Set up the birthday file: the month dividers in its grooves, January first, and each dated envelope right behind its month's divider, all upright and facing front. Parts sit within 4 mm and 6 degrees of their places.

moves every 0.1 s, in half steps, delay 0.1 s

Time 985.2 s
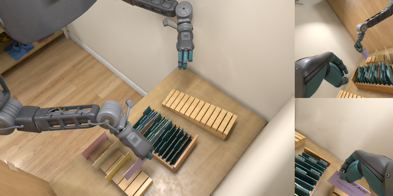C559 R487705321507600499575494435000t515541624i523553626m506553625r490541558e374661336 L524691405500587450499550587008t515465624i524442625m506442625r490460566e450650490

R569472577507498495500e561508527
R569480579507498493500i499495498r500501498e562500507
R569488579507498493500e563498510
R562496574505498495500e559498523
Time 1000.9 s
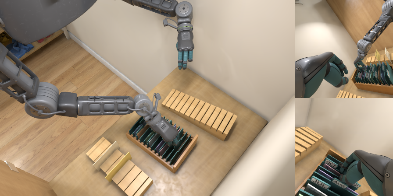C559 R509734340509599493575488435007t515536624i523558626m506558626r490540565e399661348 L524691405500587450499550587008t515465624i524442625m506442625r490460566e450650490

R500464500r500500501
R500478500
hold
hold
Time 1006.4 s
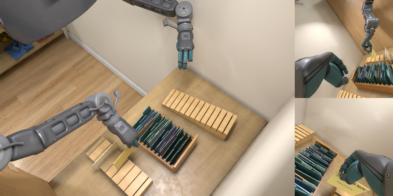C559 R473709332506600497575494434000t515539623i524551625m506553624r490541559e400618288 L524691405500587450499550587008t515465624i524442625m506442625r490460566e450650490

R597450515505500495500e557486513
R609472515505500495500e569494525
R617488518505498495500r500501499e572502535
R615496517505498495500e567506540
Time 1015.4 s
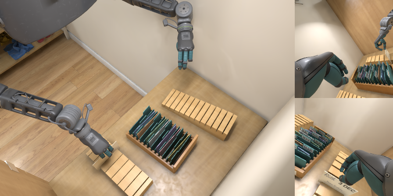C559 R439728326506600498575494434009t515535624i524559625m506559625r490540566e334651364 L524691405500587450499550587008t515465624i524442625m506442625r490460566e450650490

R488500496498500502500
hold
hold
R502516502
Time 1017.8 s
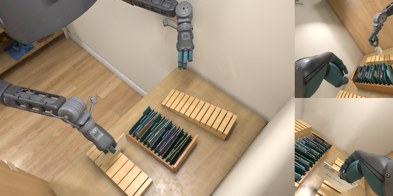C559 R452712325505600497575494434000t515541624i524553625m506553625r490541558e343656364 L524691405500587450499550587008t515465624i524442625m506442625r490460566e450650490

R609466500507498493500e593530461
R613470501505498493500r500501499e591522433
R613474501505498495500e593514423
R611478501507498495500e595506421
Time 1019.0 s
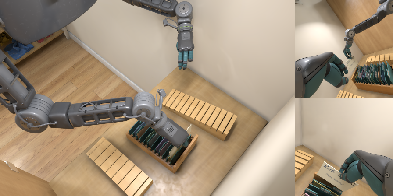C559 R518703327515599508576494435000t515541624i524553625m506553625r490543556e401657335 L525691405500587450499550587008t515465624i524442625m506442625r490460566e450650490

hold
hold
hold
hold
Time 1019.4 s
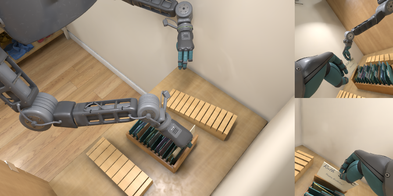C559 R520704327515599508576494435000t515541624i524553625m506553625r490543556e402657335 L524691405500587450499550587008t515465624i524442625m506442625r490460566e450650490

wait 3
R497512495503500496500
R495526493503498494500
R495548493
R500566498
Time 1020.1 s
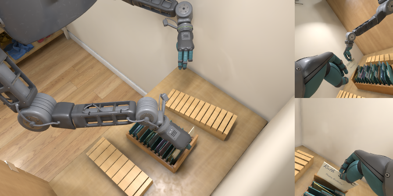C559 R519710326517598509576493436000t515541624i524553625m506553625r490543556e400658336 L524691405500587450499550587008t515465624i524442625m506442625r490460566e450650490

R502574500t500510497m500495498
R498572500
R495556495500502500500
R493540493
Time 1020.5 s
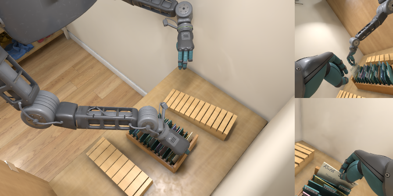C559 R519724326517598510576493436000t515540624i524553625m506553625r490543556e402658338 L525691405500587450499550587008t515465624i524442625m506442625r490460566e450650490

R500530500495504505500
R508528513488506510500e534492517
R518526525484506514500e548484517
R517524523482506513500e555480512
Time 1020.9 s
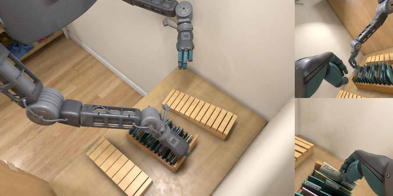C559 R520730328512599502574493434000t515541624i524553625m506553625r490543556e408656341 L524691405500587450499550587008t515465624i524442625m506442625r490460566e450650490

R512516516486504510500e540484506
R503510507e519490497
hold
hold
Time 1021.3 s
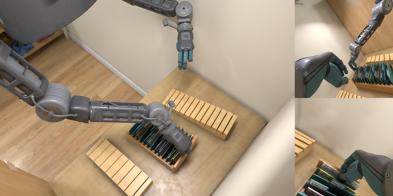C559 R521733329507600496574492433000t515541624i524553625m506553625r490543556e414654341 L524691405500587450499550587008t515465624i524442625m506442625r490460566e450650490

R502500500
hold
hold
hold
R500500500500502500500
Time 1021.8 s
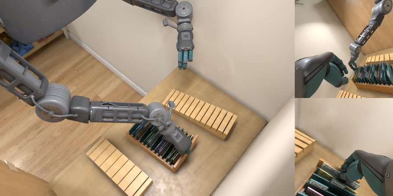C559 R521733329507600496574492433000t515541624i524553625m506553625r490543556e414654341 L524691405500587450499550587008t515465624i524442625m506442625r490460566e450650490

R500500500500504500500e503498492
Re506496489
R500500500500502500500t501508497i499496498m500496498
Rt500503499i500499499m500499499
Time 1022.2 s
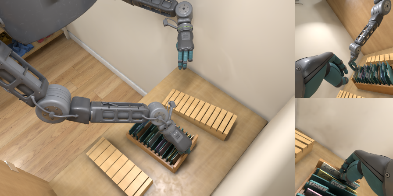C559 R521733329507600496572492431000t515540624i524553625m506553625r490543556e415653340 L525691405500587450499550587008t515465624i524442625m506442625r490460566e450650490

R500500502t500499500i500501500m500501500
Rt500497500i500503500m500503500
Rt500496500i500504500m500504500
hold
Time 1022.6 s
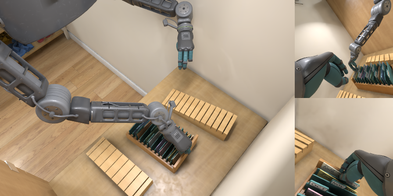C559 R521733329507600496572492431003t515538624i524556625m506556625r490543556e415653340 L524691405500587450499550587008t515465624i524442625m506442625r490460566e450650490

Rr500499503
Rt500499500r500498506
Rr500498508
hold
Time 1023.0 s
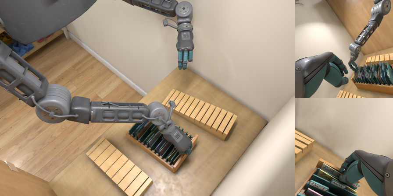C559 R521733329507600496572492431007t515536624i524558625m506558625r490541561e415653340 L524691405500587450499550587008t515465624i524442625m506442625r490460566e450650490

Rr500499504
Rr500500503
hold
R500496500t500499500i500501500m500501500e500498490
R496476501e490498472
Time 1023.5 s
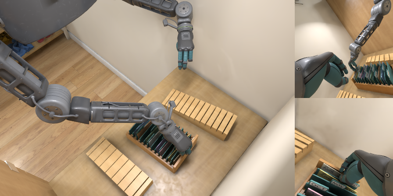C559 R521733329507600496572492431007t515536624i524558625m506558625r490540566e415653340 L524691405500587450499550587008t515465624i524442625m506442625r490460566e450650490

R487452506e473502464
R462440523500498502500e446514468
R435440539501496504500e427522475
R422440545503494505500e420520478
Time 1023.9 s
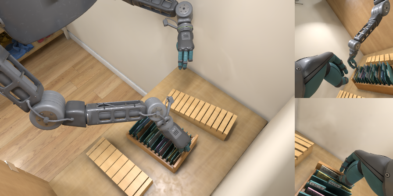C559 R516723332507600496573492432009t515535624i524559625m506559625r490541566e405656333 L525691405500587450499550587008t515465624i524442625m506442625r490460566e450650490

R420440545503494505500e424514480
R422440547503494505500e429512489
R420442547503494507500e431514502
R420442547501494506500
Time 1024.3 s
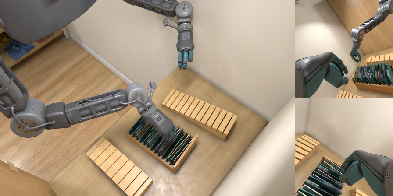C559 R501712341504600498575496434009t515535624i524559625m506559625r490541566e393658330 L524691405500587450499550587008t515465624i524442625m506442625r490460566e450650490

R422444545501494506500
R431450540501496504500
R442458534501498504500
R458472524
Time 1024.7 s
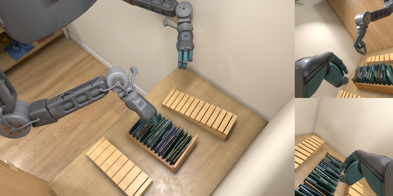C559 R484699351501600500578499437009t515535624i524559625m506559625r490541566e379660331 L524691405500587450499550587008t515465624i524442625m506442625r490460566e450650490

R473484516
R487494508
hold
hold
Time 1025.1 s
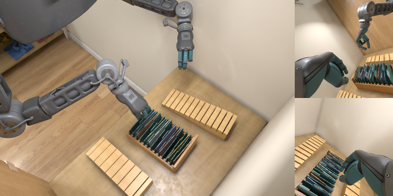C559 R479696354500600500578500438009t515535624i524559625m506559625r490541566e376660332 L524691405500587450499550587008t515465624i524442625m506442625r490460566e450650490

hold
hold
hold
hold
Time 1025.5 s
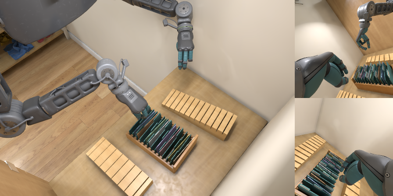C559 R479696354500600500578500438009t515535624i524559625m506559625r490541566e376660332 L524691405500587450499550587008t515465624i524442625m506442625r490460566e450650490

hold
hold
hold
hold
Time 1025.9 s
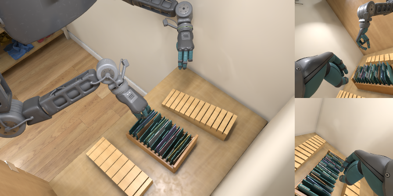C559 R479696354500600500578500438009t515535624i524559625m506559625r490541566e376660332 L524691405500587450499550587008t515465624i524442625m506442625r490460566e450650490

done
